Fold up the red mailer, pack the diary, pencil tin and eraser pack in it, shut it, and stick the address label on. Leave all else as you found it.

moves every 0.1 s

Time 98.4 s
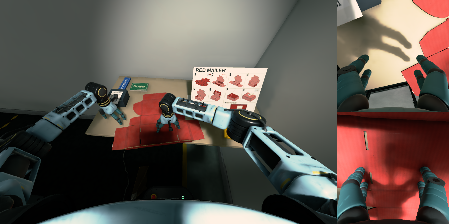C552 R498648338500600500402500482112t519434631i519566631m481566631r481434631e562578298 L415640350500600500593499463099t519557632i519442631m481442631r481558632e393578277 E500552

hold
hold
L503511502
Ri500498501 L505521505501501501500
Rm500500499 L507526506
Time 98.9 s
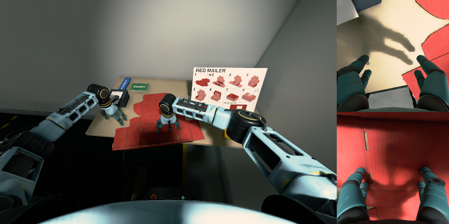C552 R498648338500600500402500482112t519434631i519566631m481566631r481434631e562578298 L415644351500600500593500463099t519557632i519442631m481442631r481558632e394579277 E500552

L507523504
L507515502
L507507501
L508503501
L508503501500501500500
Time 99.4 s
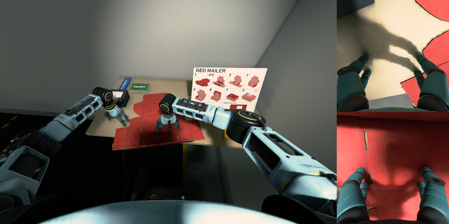C552 R498648339500600500402500482112t518434631i519566631m481566630r481434631e562578299 L418648352500600500593500463100t519557632i519442631m481442631r481558632e398581279 E500552

Rm500501501 Lt500501499r500500499
hold
L503502500t500503499i500501500r500501499
Rr500505501 L503502500
hold
Lt500504499i500502500r500501500
Lt500505499
Rt501503501
Rm500500499r500504502 L503501500t501506499m500502500
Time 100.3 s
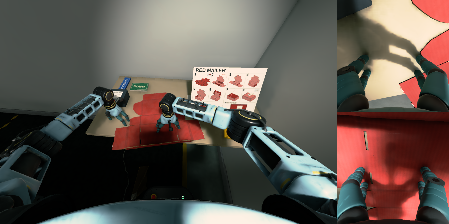C552 R498648339500600500402500482112t519434631i519566631m481566632r481435631e562578299 L419648352500600500593500462098t518556631i519442631m481441631r481558631e398581280 E500552

L504499499
L504495499i500501501
L504492500t501507499
Ri500498500 L506486500t501508498i500499500
Rt500503501 L509479501t501509498i500499500m500499500
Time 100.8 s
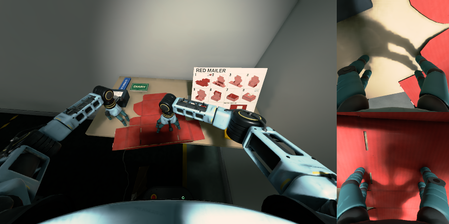C552 R498648338500600500402500482112t519434631i519566631m481566631r481434631e562578298 L419645352500600500592501462096t518555632i519442631m481443631r481559631e398581279 E500552

L513475501
R501507497 L517474502t501510497
Rt500504501i500499501 L522476502t502511497
L525479503t502513496
L528483503t502513496
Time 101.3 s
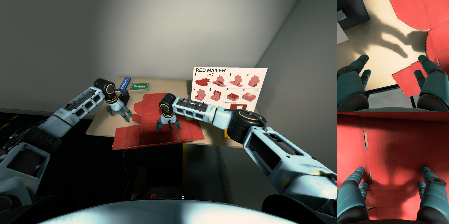C552 R498648338500600500402500482112t519434630i519566631m481566631r481434631e562578298 L426636353500600501592500462105t519563630i519442631m481442631r481559631e398579281 E500552

Rt500504502m500500501 L528486503
L528490503t500502499
L529494503t499500500
L525497503t499498501
L517499502t499497501
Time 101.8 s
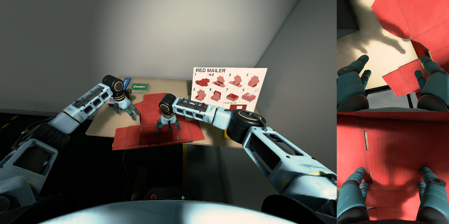C552 R498648338500600500402500482112t519434631i519566631m481567631r481434631e562578298 L436633354500600500592501462106t519564630i519442631m481442631r481559631e403579285 E500552

Lt500496501
Rm500499500 Lt500496501
Rr500504502 Lt500497501
Lt500498501
Lt500498500
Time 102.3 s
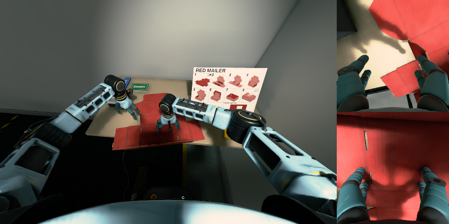C552 R498648338500600500402500482112t519434631i519566631m481566631r481434631e562578298 L437633355500600500592500462101t519558631i519442631m481442631r481559631e404580286 E500552

Lt500499500
Ri500499501
hold
L500499500t500495500i500505500m500506500r500494500
R499502499499500500500t499503502r500504501 L500496500
R499497500499502500500 L500491500t500495500m500506500r500494500
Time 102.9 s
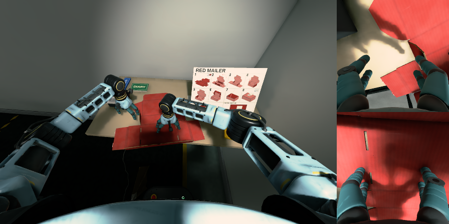C552 R498648338500600500402500482112t519434631i519566631m481566631r481434631e562578298 L437633355500600500592500462092t519553631i519445631m481446631r481555631e404579286 E500552

R499492502500503500500 L500488499t500495500i500504500m500506500r500494500
R501488502500504500500m500499501e502492503 L501487499499499499500t500495500i500504500m500506500r500494500e498493502
R516488501t500502500r500501500 L502492497497496494500t500495500i500504500m500506500r500494500
R534491499t500498499i500501499m500500499r500498499 L502497496494492488500t500495500i500504500m500506500r500494500
R549496498t501497498m500500499r500497499 L503502495491489483500t500495500i500504500m500506500r500494500
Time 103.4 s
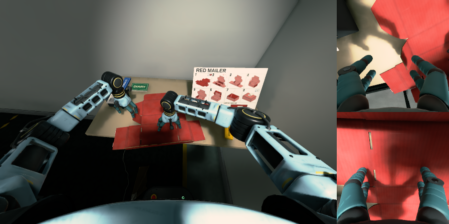C552 R502644338500600500401500486112t518437632i519565632m481565632r481437632e566576298 L438629354505600498594495465079t519546631i519450631m481454631r481547631e403578285 E500552

R555499498r500497499 L504504494490488480500t500495500i500504500m500506500r500494500
R557500498m500501500 L504506494490488479500t500495500i500505500m500506500r500494500
R557500497 L504506494490488479500t500495500i500505500m500506500r500494500
R557499497 L503506494490488480500t500495500i500505500m500506500r500494500
R557499497 L504506494490488480500t500495500i500505500m500505500r500495500
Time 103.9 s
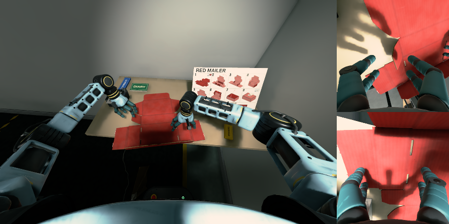C552 R523644338500600500401500486112t519434631i519566631m481566631r481434631e584575293 L439631352533593487592465484065t519538631i519457631m481462631r481538631e403580284 E500552

R557499497e539491482 L504506494490488480500t500495500i500505500m500505500r500495500
R557500497e537490481 L504507494490488479500t500495500i500505500m500505500r500495500
R557500497e534490480 L503506494490487479500t500495500i500505500m500505500r500495500
R554500497e530491480 L503507494490488480500t500495500i500505500m500505500r500495500
R540503498 L504508495493491486500t500495500i500505500m500505500r500495500
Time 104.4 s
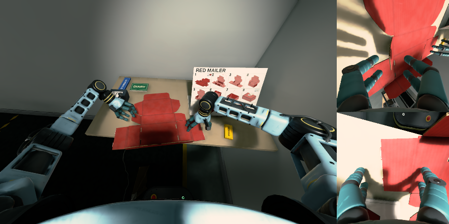C552 R543644337500600500401500486112t519434631i519566631m481566631r481434631e599571286 L441633350558580483581442503052t519531631i519463631m481468631r481532631e404584282 E500552

R522507498 L504510497t500495500i500505500m500505500r500496500
R509511499 L504511499t500495500i500505500m500505500r500495500
R502512499 L504510500t500495500i500505500m500505500r500496500
R500512499 L504511501t500495500i500505500m500505500r500496500
R500511499 L504511500t500495500i500505500m500505500r500496500
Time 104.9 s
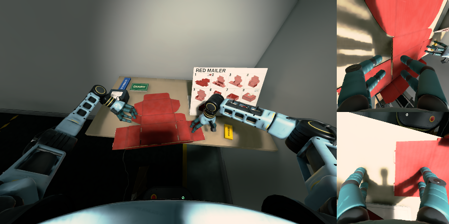C552 R551648337500600499401500486112t519434631i519566631m481567631r481434631e601572283 L443638350566573483575434511036t519522631i519471631m481476631r481525631e407586283 E500552

R500509499 L504511500t500495500i500505500m500505500r500496500
L504511500t500495500i500506500m500505500r500496500
R500507499m500498501 L504511501t500495500i500506500m500504500r500496500
Ri500498501 L504511502t500495500i500506500m500504500r500496500
L503508501t500495500i500506500m500504500r500496500
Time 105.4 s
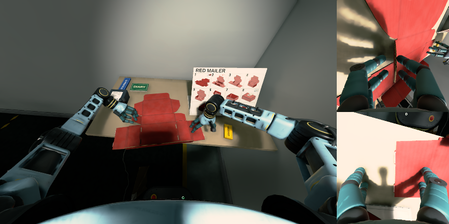C552 R551648338498600500401498486112t519434631i519567630m481567631r481434631e601573284 L444642351566573483575434510020t519514631i519479631m481483631r481519631e410586285 E500552

Rm500497501 Lt500495500i500506500m500504500r500496500
Lt500495500i500506500m500504500r500496500
Rt499500501i500498502 Lt500495500i500506500m500504501r500496501
Lt500494500i500506500m500504501r500496501
Rt499501501i500497502 Lt500499500i500506500m500505500r500495500
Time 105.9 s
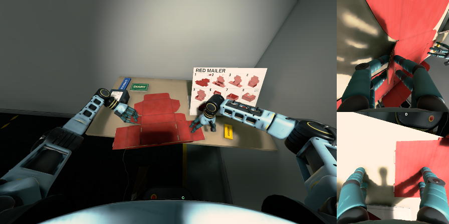C552 R551648338498600500401498486112t519433631i519567631m481567631r481434631e601573284 L445643351566573484575435510004t519507632i519487631m481488632r481514631e410586285 E500552

Ri500497501 Li500506500m500501500r500494500
Rm500497502r500500501 Li500506500m500501499r500494500
Rm500496502 Li500505500m500500499r500495500
Rt500501500i500497501r500501501 Lt500493497i500508496m500509496r500493497
Lt500483491i500522487m500524488r500480488
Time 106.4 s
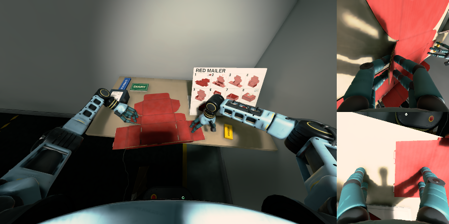C552 R551648338498600499401498486112t518433631i519567631m481567631r481433631e601573284 L445643351566573484575435510000t519508632i519493632m481489631r481507631e411586285 E500552

Ri500497501r500501500 Lt500475485i500533476m500535477r500469477
Lt500473483i500536472m500536474r500467474
Rr500501500
Rt500502500i500496501 Lr500468475
hold
L499499499504500500500
Ri500496502m500495502 L499497496512500500500
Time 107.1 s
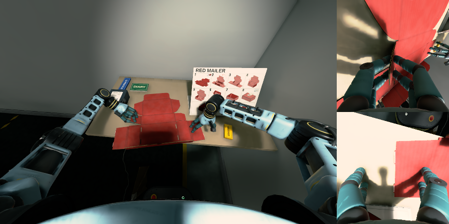C552 R551648338498600500401498486112t519434631i519567630m481567631r481434631e601573284 L445643351566573484575434510000t519506630i519494631m481492630r481505630e410587285 E500552

L499495492523500500500
Rr500502500 L499493488532500500500
Ri500495502 L500492485537502499500e457512439
Rm500494502 L500493483539503497500
Rt499502501 L499495484540506494500
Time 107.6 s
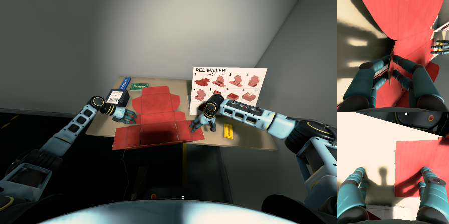C552 R551648338498600500401498486112t519434630i519567631m481567631r481434630e602573284 L445642347566574512575436483000t519505630i519493631m481493630r481505630e396592266 E500552

Rr500502501 L498497485540508492500
Rm500493502 L497500487540511491500t500476485i500537471
Ri500495502 L497502489539514490500
Rt500502502r500503502 L496504492537516490500
Ri500494503 L496505494536519490500
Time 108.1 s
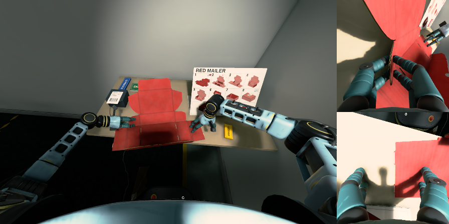C552 R551648338498600499401498486112t518433631i519567631m481567630r481433630e602573284 L444641343578553534561447441000t519505630i519493631m481493630r481506630e393597250 E500552

Rt500503502m500493503 L496505496535521491500
L497504497534523493500
Ri500494502m500492503 L498503499533525495500
Rr500503501 L498503500533526497500
Ri500493502 L499502501532527499500
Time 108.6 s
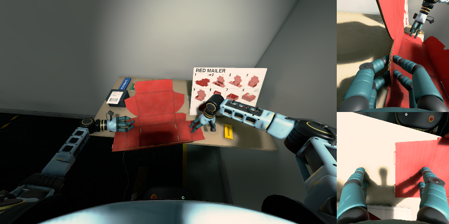C552 R551648338498600499401498486112t518433632i519567631m481567630r481433631e601573284 L443643342592530526533477409000t519505630i519493631m481494630r481506630e402602256 E500552

Rt500503500r500504501 L500501501532527502500
Rm500491503 L500499501532526505500t500477485i500537470m500533476
L501498500532525507500
Rt500503501m500490504 L502497500532525509500
L502497499532524511500
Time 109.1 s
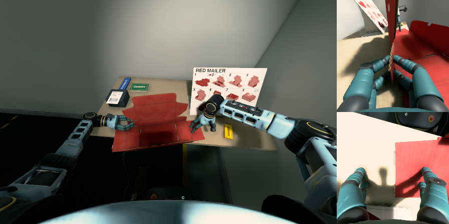C552 R551648338498600499401498486112t519434631i519567631m481567630r481434631e601573284 L443643341596528505499520402000t519505630i519493631m481494630r481506630e407598270 E500552

Ri500492503 L503496499532523514500
L503496497532522516500
Rm500489504 L504496496532520517500
Rr500504502 L504496495532518518500
Ri500492503 L505497494533516519500
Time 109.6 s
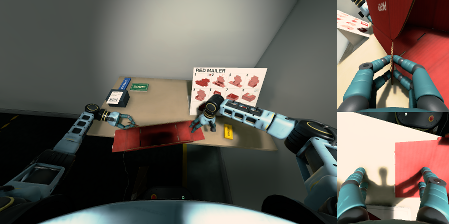C552 R551648338498600500401498486112t519434631i519567631m481567631r481434631e601573284 L444642340589545494468552421000t519505630i519493631m481494630r481506630e405596270 E500552

Rm500489504 L506498492534514520500e477500472
L505498493529511517500e479499474
Rm500488504 Lr500465473e485498482
Ri500492503 L503500497
Rt500503502 L502501498504501503500t499479487m500530477r500464473
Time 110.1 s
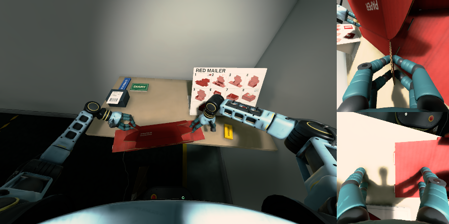C552 R551648338498600500401498486112t519434631i519566631m481567631r481433631e602573284 L445641338577564500444566450000t519504629i519492630m481496630r481508631e398596263 E500552

Rr500505502
Ri500492503m500488503
Rt500504501
hold
Rr500505501
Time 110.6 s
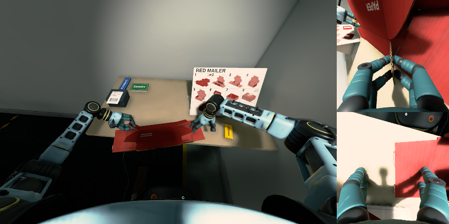C552 R551648338498600500401498486112t519434631i519566631m481566631r481434631e602573284 L445641338576565500443566451000t519504629i519492630m481496630r481508631e398596262 E500552

Lr500463472
L500502502495497497500
Rt500503501m500489504 L498502505484493491500
L496503508474489485500r500463470
L495504509468485481500
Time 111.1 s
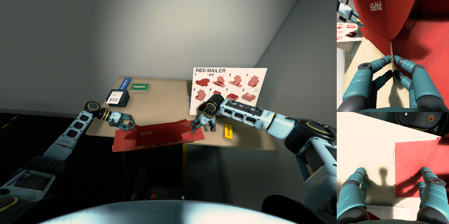C551 R551648338498600500401498486112t519435631i519566631m481566631r481435631e601573285 L445641339581559496451563440000t519505630i519492630m481495630r481507631e401596266 E500552

L495504508465482480500
Rt500502501r500503501 L495504506465479481500
L496503504465477483500
Ri500491503r500502501 L496503502465475486500
L497503501465474488500r500464472
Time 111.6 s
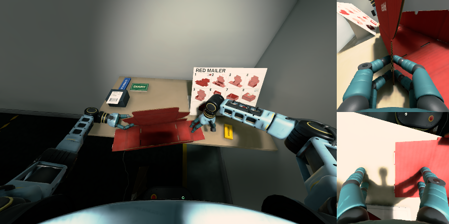C552 R551648338498600500401498486112t519434631i519566631m481565631r481435631e601573284 L443642341594533499487534407000t519505630i519493630m481495630r481507630e407597272 E500552

L497502500465473490500
Rm500490503 L498501500465471492500
Ri500492503 L499499499466470495500
Rm500491503r500502501 L500498499472474497500
L500498499482483498500e488503474
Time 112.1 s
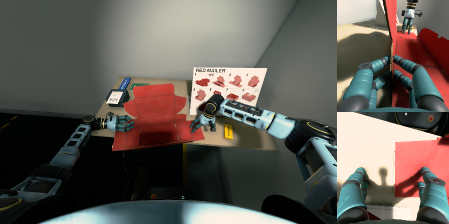C552 R551648338498600500401498486112t519434631i519566631m481565631r481435631e601573284 L443643342594529521525487404000t519505630i519493630m481495630r481507630e404602259 E500552

hold
Rt500502501
Rr500501501
Rm500492503
L501500500500500500500
hold
